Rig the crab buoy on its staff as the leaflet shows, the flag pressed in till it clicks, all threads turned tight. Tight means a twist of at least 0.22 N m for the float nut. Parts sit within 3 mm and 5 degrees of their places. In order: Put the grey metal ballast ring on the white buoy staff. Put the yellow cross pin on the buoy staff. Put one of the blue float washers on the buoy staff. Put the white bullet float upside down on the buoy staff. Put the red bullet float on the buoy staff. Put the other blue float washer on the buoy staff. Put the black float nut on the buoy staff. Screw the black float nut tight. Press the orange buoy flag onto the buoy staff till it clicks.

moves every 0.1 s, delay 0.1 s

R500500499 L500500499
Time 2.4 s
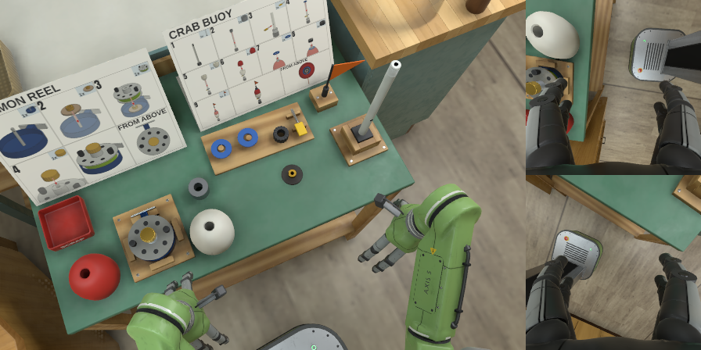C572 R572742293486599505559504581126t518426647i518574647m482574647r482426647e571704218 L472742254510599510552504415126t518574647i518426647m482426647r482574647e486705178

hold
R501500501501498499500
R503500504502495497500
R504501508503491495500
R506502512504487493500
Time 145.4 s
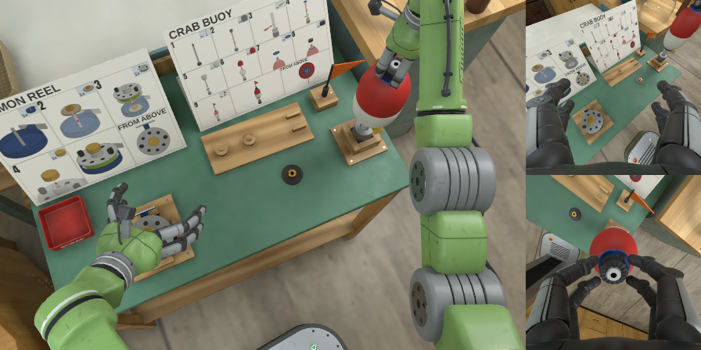C572 R571695369500600500525500597039t518472647i518528646m482528647r482472646e572653295 L461687294522564574596500472124t519570647i518430646m482430647r482570647e477693193

R499499498500442501500e499499501
R500499498500442501500e499498501
R500499498500442500500e500497500 Le499501501
R500499498500442500500
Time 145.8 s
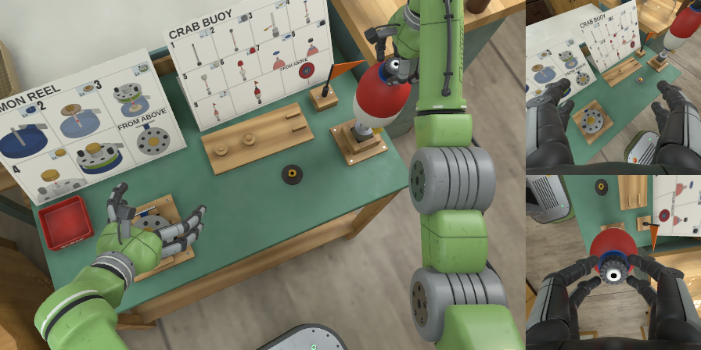C572 R571695369500600499446501584039t518472647i518528646m482528647r482472646e572653294 L461687294522564574596500472124t519570647i518430646m482430647r482570647e477693193

R499498498500442500500e499500501 Le499501502
R500499498500442500500e499501501
R499498498501441500500e499500501
R499499498500441500500e499499500 Le499501501
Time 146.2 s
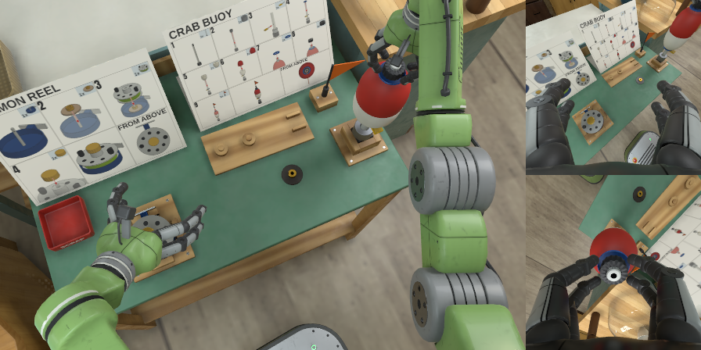C572 R571695369500600500401501517039t518472647i518528646m482528647r482472646e571654294 L461687294522564574596500472124t519570647i518430646m482430647r482570647e477693193

R499499498500442500500e499500501
R500499498500442500500e500501502
R500499498500442500500e500501501
R500499498500442500500e500499501
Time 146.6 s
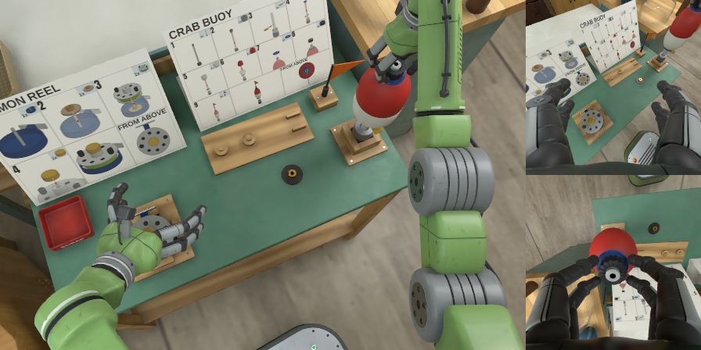C572 R571695369501600500421500439039t518472647i518528646m482528647r482472646e571654294 L461687294522564574596500472124t519570647i518430646m482430647r482570647e477694194

R500499498500441500500e500499500
R500499498501441501500e500501501
R500499498501442501500e500502501
R500499498500443500500e500500501
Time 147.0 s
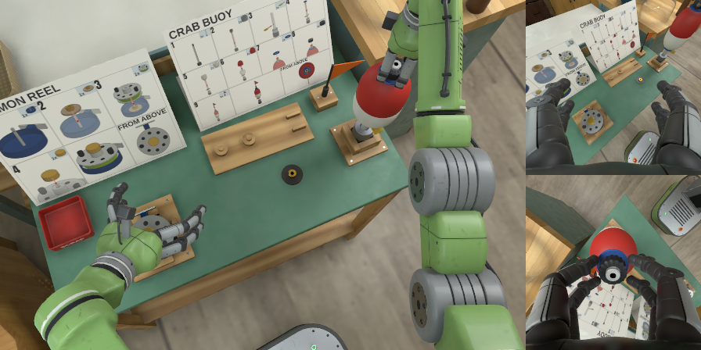C572 R571695369500600500491500400039t518472647i518528646m482528647r482472646e572654294 L461687294522564574596500472124t519570647i518430646m482430647r482570647e477694194

R499498498500451500500
R499498498501462500500
R499499498501478500500
R500499498
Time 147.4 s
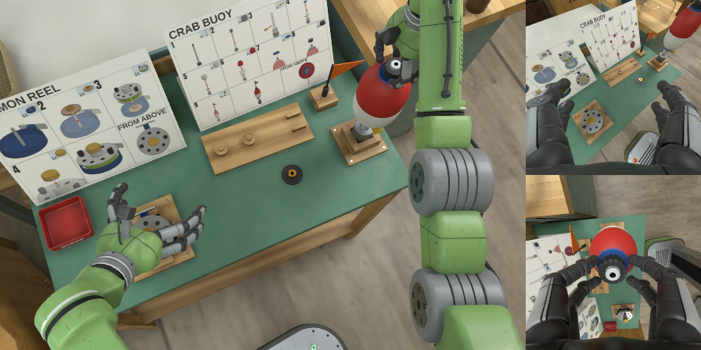C572 R571695369500600501545501411039t518472647i518528646m482528647r482472646e571655294 L461687294522564574596500472124t519570647i518430646m482430647r482570647e477693194

hold
R500499498500500500500
hold
hold
hold
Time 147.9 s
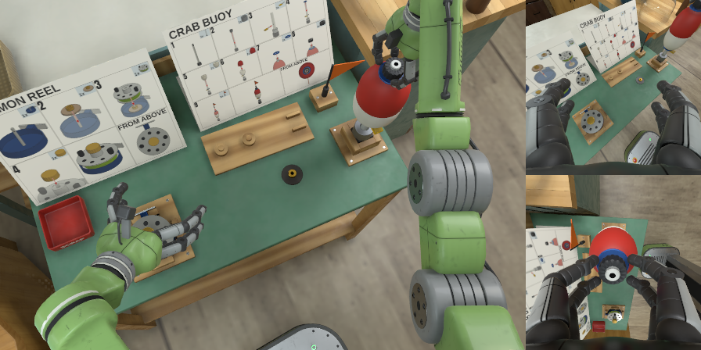C572 R571695369500600500546500411039t518472647i518528646m482528647r482472646e572655294 L461687294522564574596500472124t519570647i518430646m482430647r482570647e477693194

hold
hold
R499500498
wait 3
R500499498500502500500t500505500i500495500m500495500r500505500
R500499498500503500500t500511500i500490500m500489500r500511500
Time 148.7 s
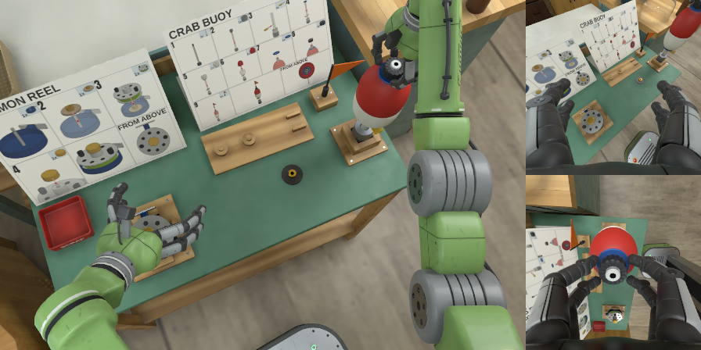C572 R571696369500600500546500411038t518473647i518527646m482527647r482473646e571656294 L461687294522564574596500472124t519570647i518430646m482430647r482570647e477693194

R500498499500504500500i500489500m500489500r500511500
R500498499500506500500t500503499i500495499m500495499r500505499
R500499498500517500500t500508496i500487495m500487495r500512495
R500499497500530500500t500514493i500480491m500479490r500520491
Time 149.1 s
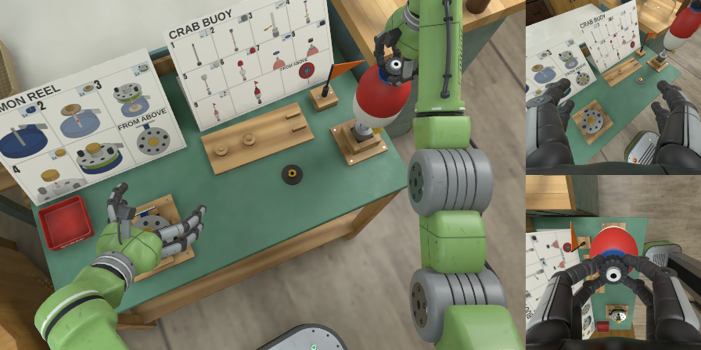C572 R571696369500600500534500406024t518480646i518520646m482519646r482480646e572655294 L461687294522564574596500472124t519570647i518430646m482430647r482570647e477693194

R499498498500545500500m500481492r500519492
R499498498500556499500t500514495i500481493m500481492r500519492
R499498498500561499500t500516494i500478491m500478491r500522491e499492500
R500497498500562500500t499518493i500475489m500475489r500524489e499497500
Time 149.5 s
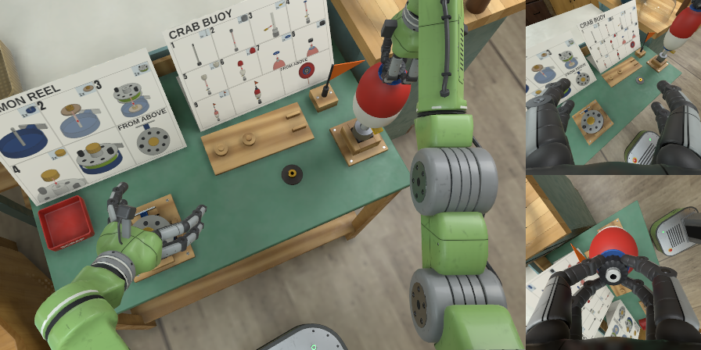C572 R571696369500600500473500404020t519482645i518518645m482518645r482482645e571651293 L461687294522564574596500472124t519570647i518430646m482430647r482570647e477694194

R500497498500562500500t499518492i500474488m500474488r500526488e500499502
R500498498500563500500r500525488e499498502
R499498498500562499500e499499502
R499497497500562499500e499499502
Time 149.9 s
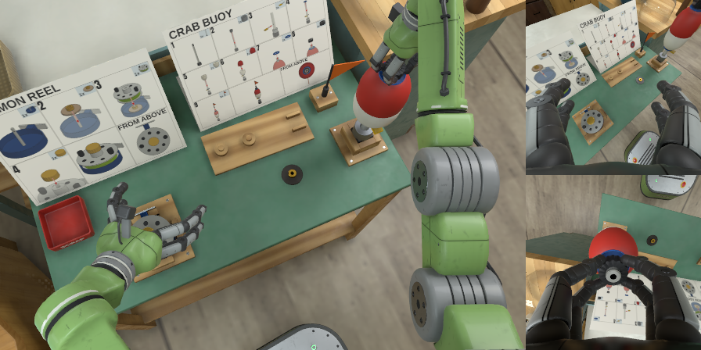C572 R571696369500600500408500460020t519482645i518518645m482517645r482483645e571651293 L461687294522564574596500472124t519570647i518430646m482430647r482570647e477694194

R499497497500562500500e500499503
R500498498500563500500e500498503
R500498498500563500500e500498503
R500498497500562500500e500498502
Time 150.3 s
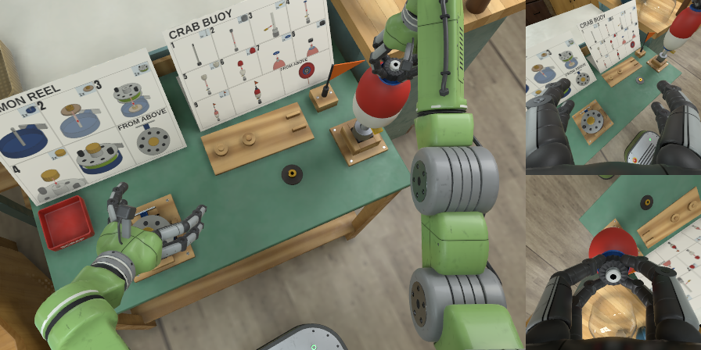C572 R571696369500600499411501546020t519482645i518518645m482517645r482483645e571651294 L461687294522564574596500472124t519570647i518430646m482430647r482570647e477694194

R499497497500562500500e500498502
R500497498500562500500e500499502
R499498498500562500500e500500503
R500498497500562499500e500499502
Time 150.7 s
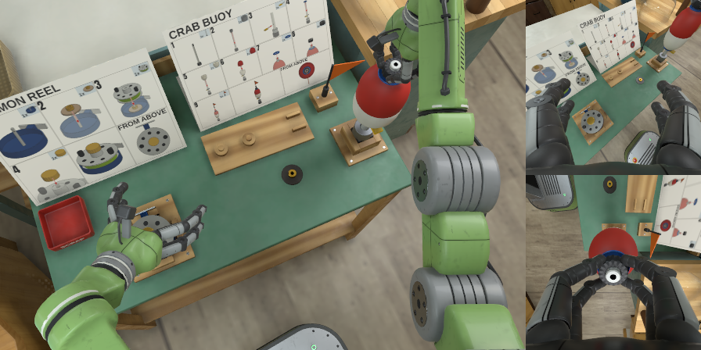C572 R571696369500600499478501598020t519482645i518518645m482517645r482483645e572651294 L461687294522564574596500472124t519570647i518430646m482430647r482570647e477694194

R499497497500562499500e499499502
R499497498500561500500e500499502
R499497498500554500500e500499501
R500497498500545500500
